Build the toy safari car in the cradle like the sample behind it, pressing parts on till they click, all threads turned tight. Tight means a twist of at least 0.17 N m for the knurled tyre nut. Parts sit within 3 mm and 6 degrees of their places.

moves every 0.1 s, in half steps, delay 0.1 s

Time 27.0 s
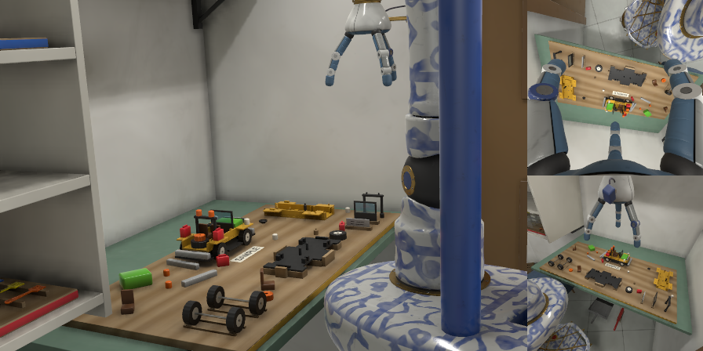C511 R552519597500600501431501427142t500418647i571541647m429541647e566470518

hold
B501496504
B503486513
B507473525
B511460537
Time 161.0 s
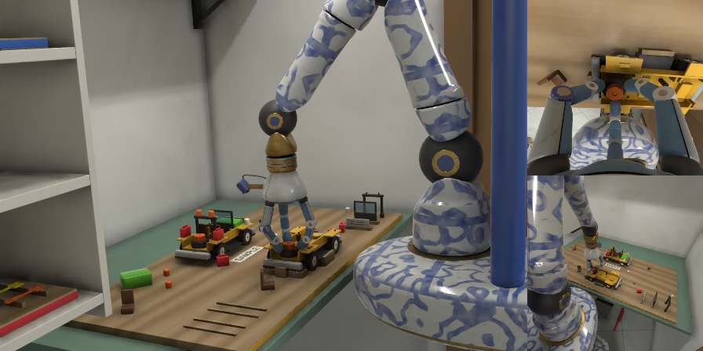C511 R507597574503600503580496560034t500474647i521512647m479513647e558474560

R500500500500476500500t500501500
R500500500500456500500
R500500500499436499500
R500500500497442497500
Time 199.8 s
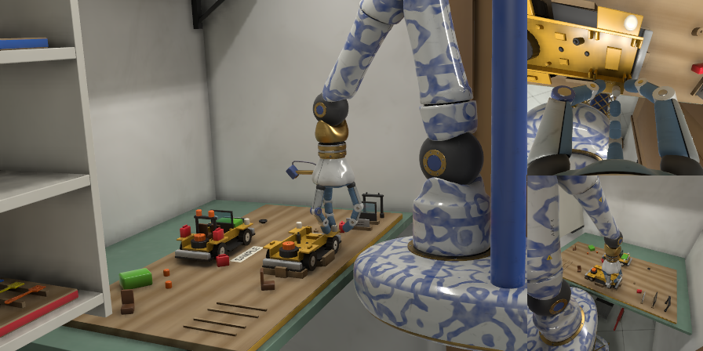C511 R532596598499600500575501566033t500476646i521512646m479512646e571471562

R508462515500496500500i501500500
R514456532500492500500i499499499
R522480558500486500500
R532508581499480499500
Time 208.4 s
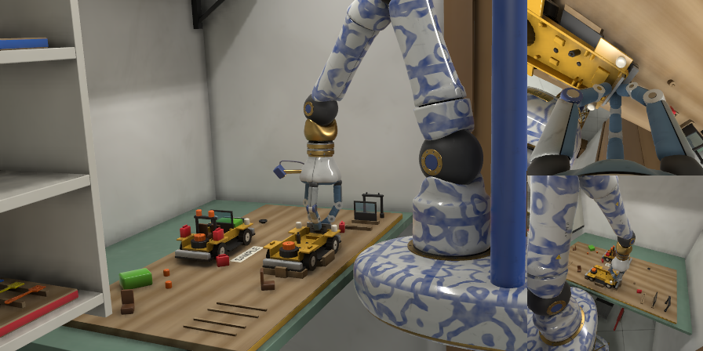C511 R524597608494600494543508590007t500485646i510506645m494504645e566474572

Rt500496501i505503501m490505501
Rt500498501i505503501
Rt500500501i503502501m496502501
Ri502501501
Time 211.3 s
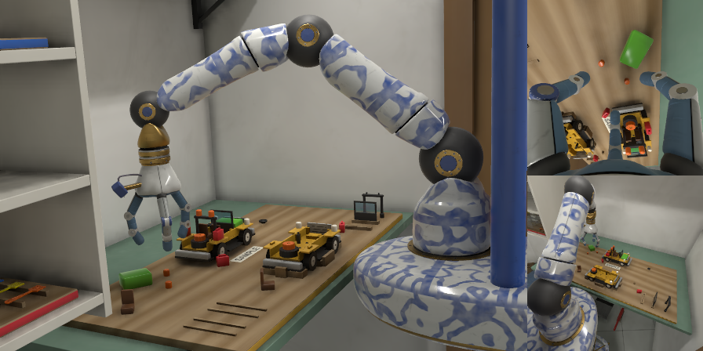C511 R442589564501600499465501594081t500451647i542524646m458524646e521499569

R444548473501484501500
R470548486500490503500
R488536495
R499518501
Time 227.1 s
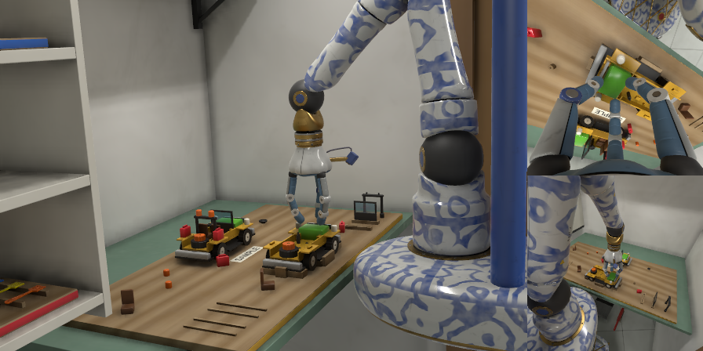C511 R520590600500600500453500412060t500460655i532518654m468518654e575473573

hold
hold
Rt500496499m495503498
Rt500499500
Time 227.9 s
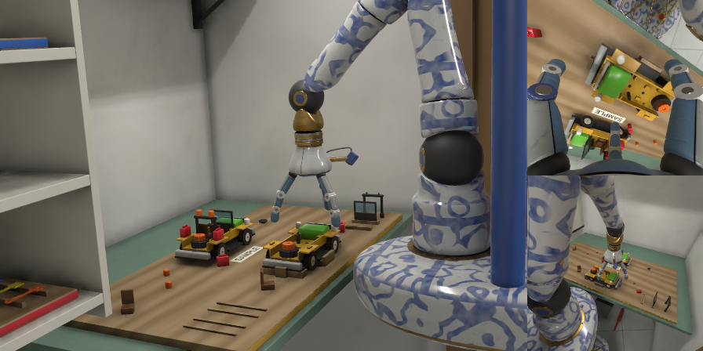C511 R520590600500600500453500412142t500418647i571541646m429541647e575473573

R488472527500510500500i490494500m510494500
R478476553500520500500t500508500i490494500m510495500
R468496576500528500500t500506500i490494500m510494500
R460518591501534501500t500505500i490494500m510494500
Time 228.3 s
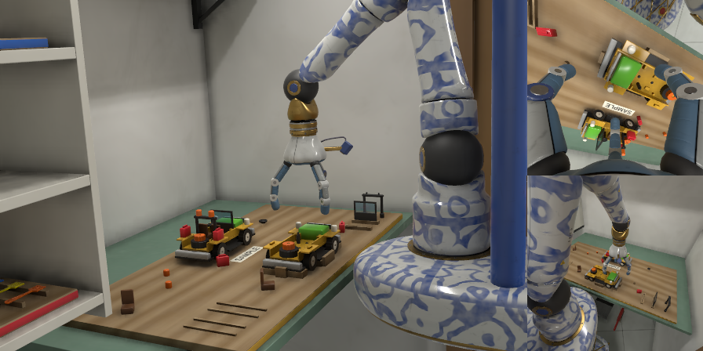C511 R517584608500600500445500417119t500432647i558534647m442534647e575473574

R458530599501536501500t500505500i490494500m510494500
R456530601503536500500t500506500i490494500m510494500
R458530599503538500500t500507500i490494500m510494500
R458530599503538500500t500508500i490494499m510494500
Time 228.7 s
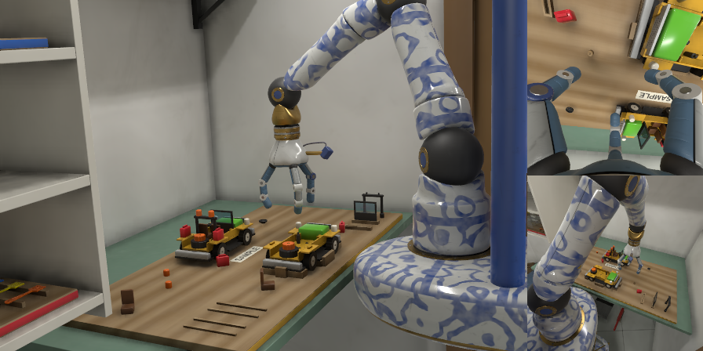C511 R508590628500600500425500434096t500439647i546527647m454527647e569482593

R456530601501536501500t500509500i490494495m510494496
R455528600503536503500t500509500i490494491m510494491
R455528600504538501500t500509499i489494487m510494487
R457530597504536501500t500510497i490494490m510495489
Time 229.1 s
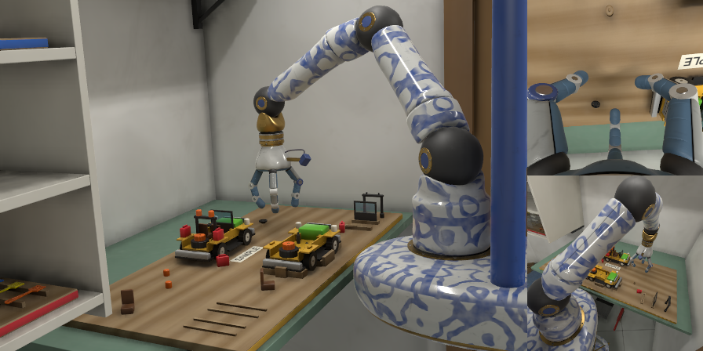C511 R499596649500600499410500456068t500450647i533519640m467519641e560495607

R463536585503532500500t500511493i491495495m509495494
R470538568501526501500t500512489i497498498m504498498
R482536540503514503500t500512489i497498500m504498500
R492530517503506503500t500510493m502499500
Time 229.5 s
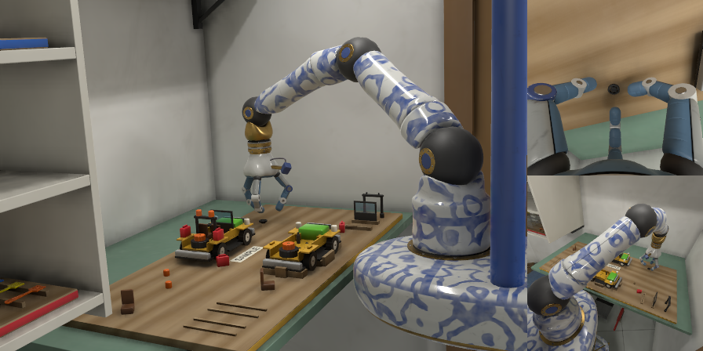C511 R492603665500600499403500476045t500465638i524514633m476514633e551510616

R497518503t500507498i499500500m501499500
Ri489494494m511493494
Rt500494503i499500500m501500500
Rt500498499
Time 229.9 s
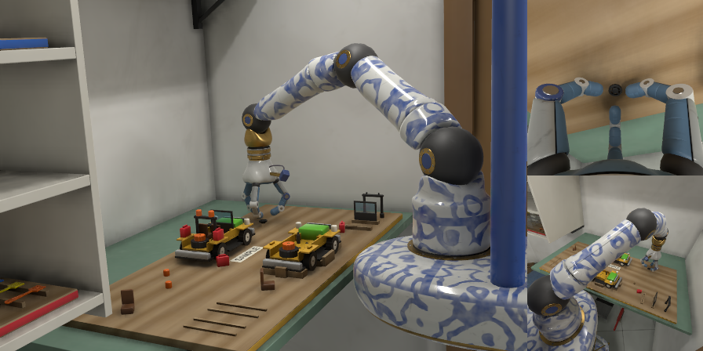C511 R491606666499600500403500478031t500473634i519511631m481511631e549513617

Rt500505497i502501501m498501501
Rt500505497i503501501m497501501
Rt500503499
hold
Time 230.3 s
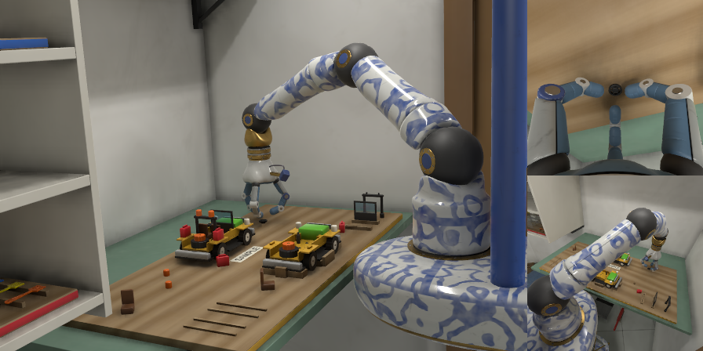C511 R491606666499600501403499477034t500474632i522512632m478512632e549513617

hold
R500500500500504500500
R500502500500508500500
R499504501500514500500e502506504
R499506501499520499500
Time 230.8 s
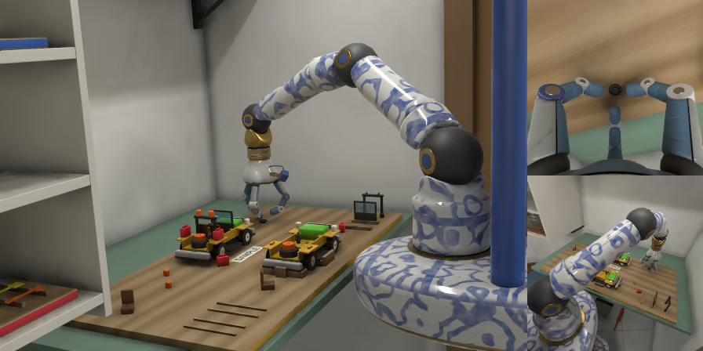C511 R491607666499600501402499481036t500474633i522513633m478513633e549513617

R499506501499522499500
R500506500500522500500
R500510500500520500500
R500512500499516499500
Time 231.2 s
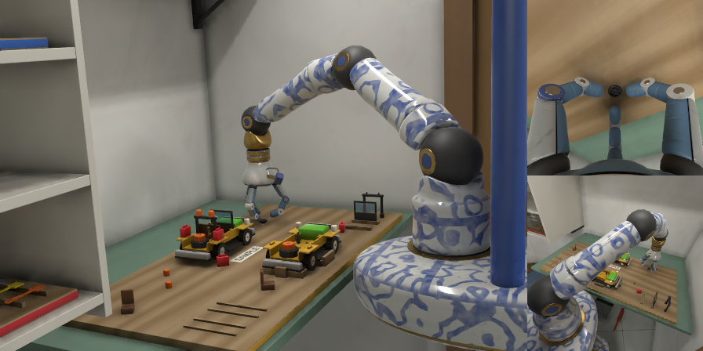C511 R491608666500600500400500497036t500474633i522513633m478513633e549514617

R500518500499510499500
R500520500500504500500
R500512500
hold
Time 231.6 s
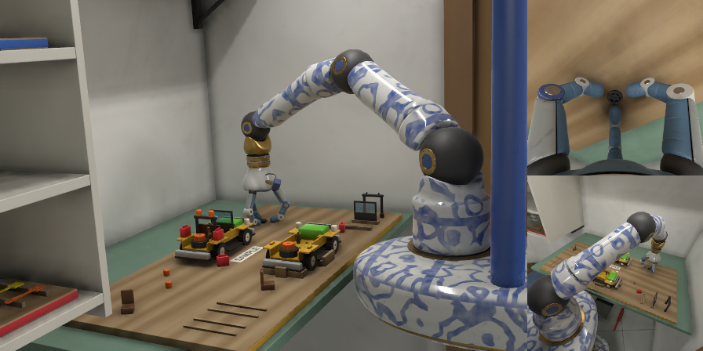C511 R491612666500600499400500503035t500474633i522512632m478512632e547516618

hold
Rt500505500i496498500m504498500
hold
Rt500505500i496498500
Rt500503500i496498500m504498500
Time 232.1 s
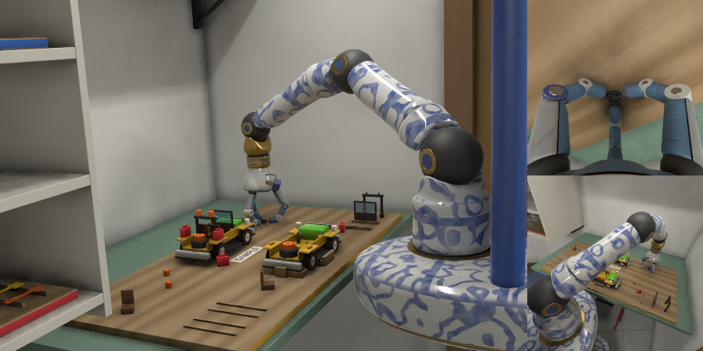C511 R491612666500600500400500503029t500478633i520511632m480511632e547516618

Rt500503500i496498500m504498500
Rt500503500i496498500
Rt500503500i496498500m504498500
Rt500504500i496498500m504498500
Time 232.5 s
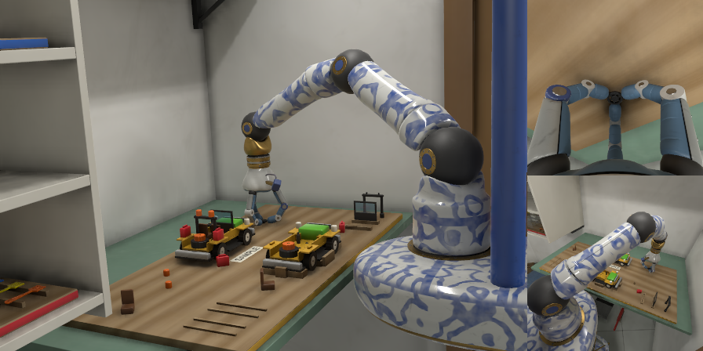C511 R491612666500600499400500503021t500481633i516509632m484509632e547516618

Rt500499500i499500500m501500500
R500502500t500501498i497498498m503499498
Rt500503497i494497496m505497496
Rm506497496
Rt500504498i494497497
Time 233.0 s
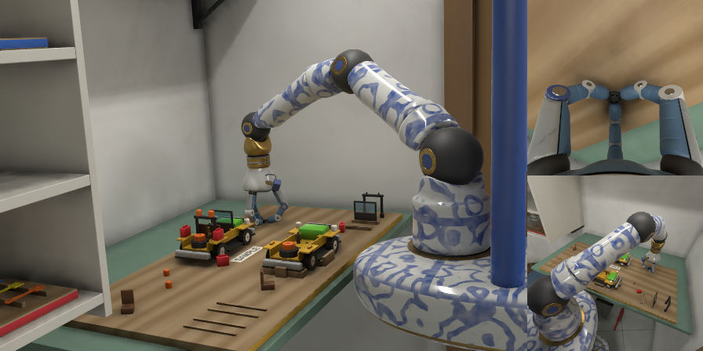C511 R491612666500600499400500503019t500482632i514508632m485509632e547516618

Rt500504498
R500494500
R500484500
R502468491
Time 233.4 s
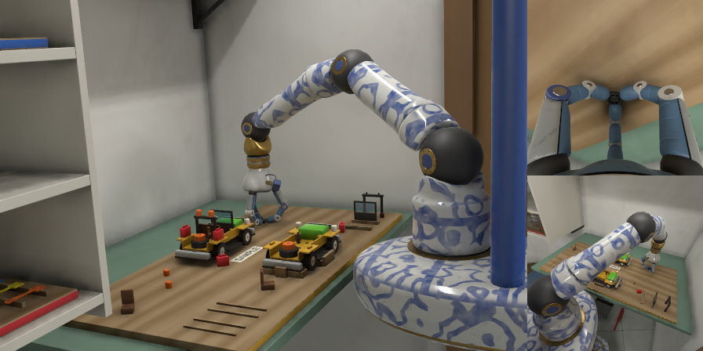C511 R491611666500600499400500503018t500483632i514508632m486508631e547516618

R506450476500498500500
R514450453500496500500
R520464428500494500500
R525478411500492500500
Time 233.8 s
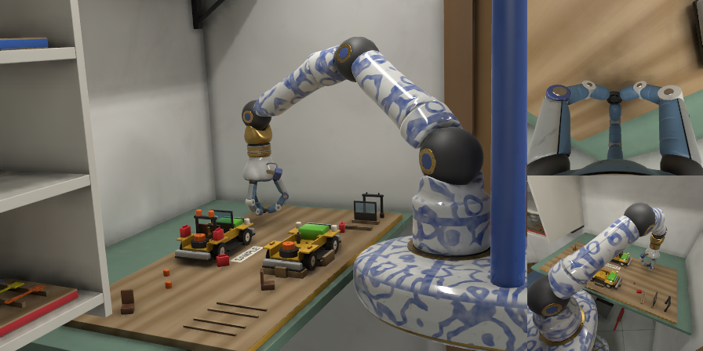C511 R492603661500600500400500502018t500483632i514508632m486508631e550508614

R527482403500490500500
R528482398499490499500
R528482398499490499500
R527482400499490499500i495496496m505496497
